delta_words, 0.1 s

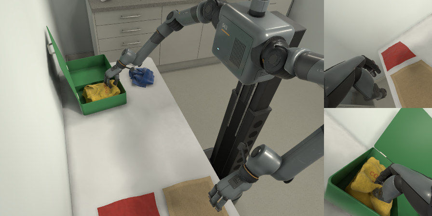R -266 1017 1220, -9 100 -4, -90 -10 -43, 6, tips 18 37 123, 25 59 124, 6 60 125, -14 59 121. L 254 835 408, 1 100 0, 89 -1 46, 46, tips 17 -15 124, 26 -78 125, 6 -78 125, -15 -78 121. Base. Camera 1106, 4 70 71, 100 -5 0

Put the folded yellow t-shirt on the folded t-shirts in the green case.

R right 1 up 1 tipright 1 open 13t499491501i500503500m500504500r499504500 L right 0 open 1t500500500i500501500m500500500r500501500 B500500500
